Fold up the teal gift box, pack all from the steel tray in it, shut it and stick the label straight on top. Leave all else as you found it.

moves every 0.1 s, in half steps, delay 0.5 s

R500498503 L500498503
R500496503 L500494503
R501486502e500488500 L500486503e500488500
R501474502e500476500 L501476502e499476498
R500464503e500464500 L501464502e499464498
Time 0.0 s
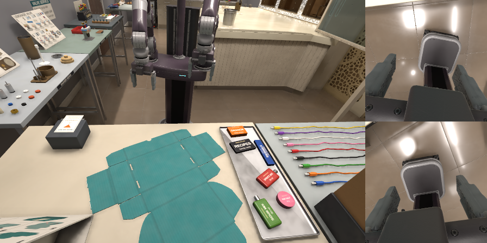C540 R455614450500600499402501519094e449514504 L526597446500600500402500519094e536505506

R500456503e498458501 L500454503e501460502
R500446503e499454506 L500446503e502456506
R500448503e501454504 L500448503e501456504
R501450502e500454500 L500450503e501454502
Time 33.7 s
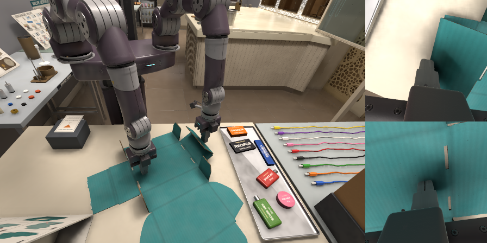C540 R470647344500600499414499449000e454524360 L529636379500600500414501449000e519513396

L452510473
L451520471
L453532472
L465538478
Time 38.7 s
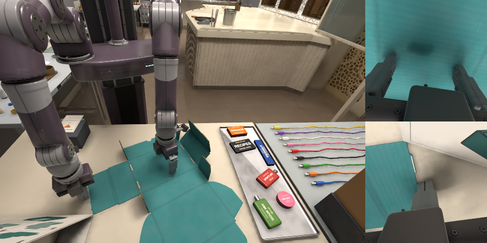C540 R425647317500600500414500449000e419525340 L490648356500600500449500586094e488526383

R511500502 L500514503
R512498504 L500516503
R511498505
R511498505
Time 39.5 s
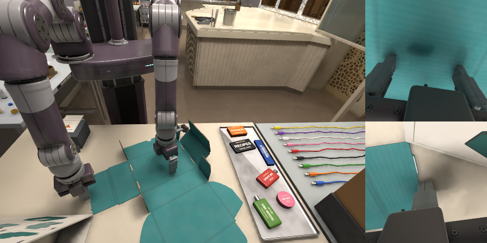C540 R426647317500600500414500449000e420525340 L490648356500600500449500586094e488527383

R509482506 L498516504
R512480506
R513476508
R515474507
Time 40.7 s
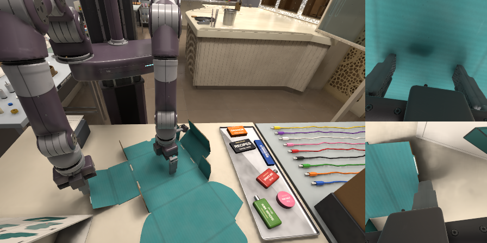C540 R429638319499600499414499449000e422516343 L491648356500600500448500586094e489526383

R544514525
R542512525
R537512525
R529516521
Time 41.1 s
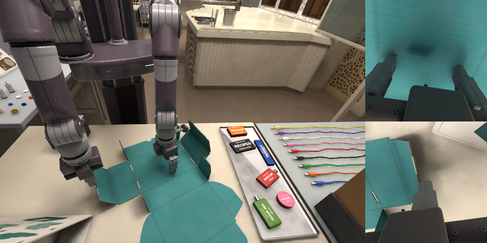C540 R435632322499600499414499449000e426510346 L491648356500600500448500586094e488527383

R503524505
R478530489
R469536483
R474540487
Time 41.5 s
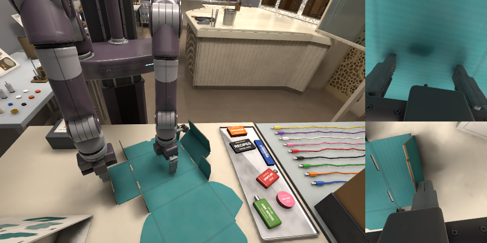C540 R444634327500600500414499449000e433512349 L491648356500600500448500586094e488526382

R487536492
R497526500
R505506504
R509490506
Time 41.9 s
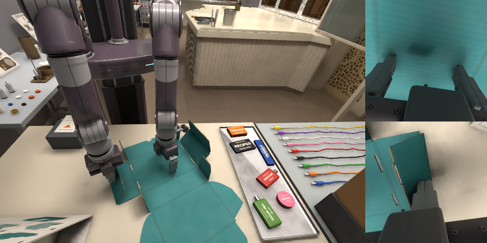C540 R445639328500600500414500449000e434516349 L491648356500600500448500586094e488526382

R509480506
R510476508
R513472508
R514472510
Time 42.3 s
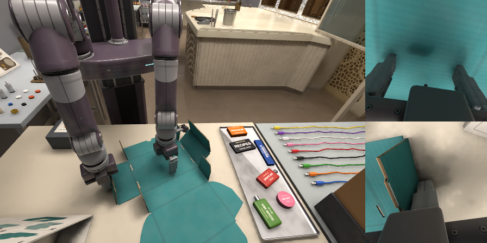C540 R441646326500600500414500449000e432523346 L491648356500600500448500586094e488526382

R518470512
R522468514
R526468516
R531470520
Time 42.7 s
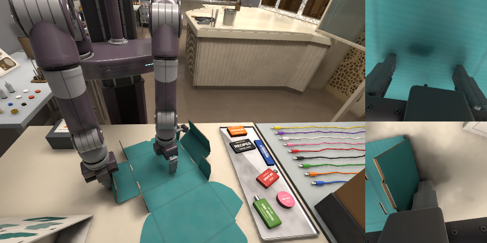C540 R442643327500600500414499449000e433520347 L491648356500600500448500586094e488526382

R535472522
R539478524
R542490525
R546502527
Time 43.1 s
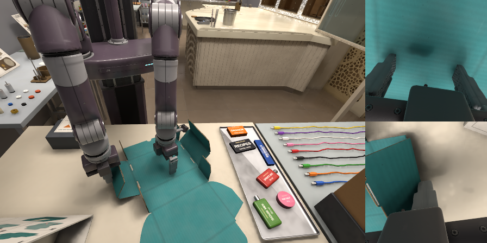C540 R444636328499600499414499449000e434514349 L491648356500600500448500586094e488526382

R548512530
R548522530
R544532528
R532538521
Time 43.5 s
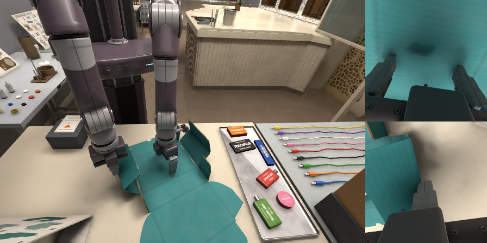C540 R451630332499600500414499449000e437508354 L491648356500600500448500586094e488526382

R494530499
R453522474501498502500
R427524458
R419532454
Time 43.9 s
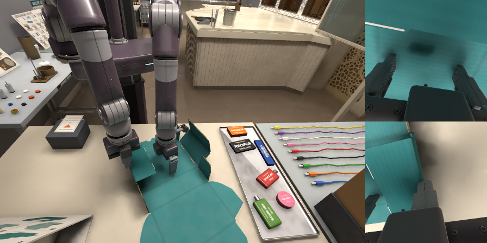C540 R460628338500600499414500449000e443507358 L491648356500600500448500586094e489526382

R419536454
R425530462500498503500
R438514502500476503500
R453500545498450501500
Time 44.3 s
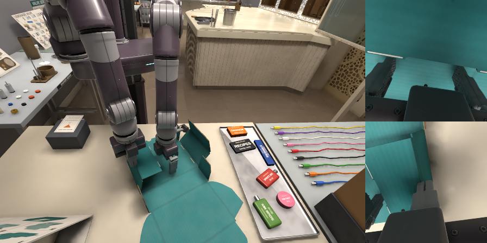C540 R461628338501600500414501448001e443507358 L491648356500600499448500586094e488526382

R460498569500438500500
R463500570500438500500
R465500568500438500500
R470502569500438500500
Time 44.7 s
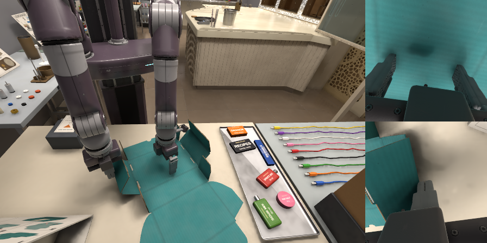C540 R444633329501600501415501447000e433511350 L491648356500600500449500586094e488526382

R477504572502436499500
R482504571500436500500
R484506572500438500500
R489508571501438502500
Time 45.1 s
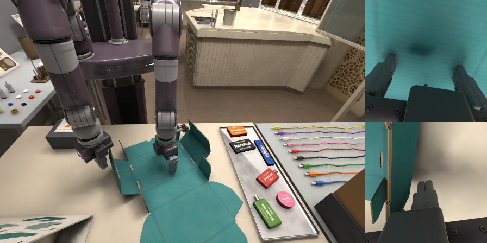C540 R435633340500600500443500418000e429508352 L491648356500600500449500586094e488526382

R499512569501438502500
R516518562502440499500
R548530544502446499500
R569536525500458500500
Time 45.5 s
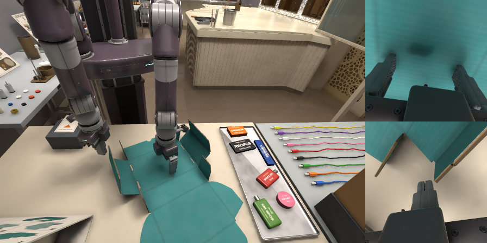C540 R430634355501600500488500401000e429507356 L491648356500600500449500586094e488526382

R551524511500476500500
R521508502
hold
hold
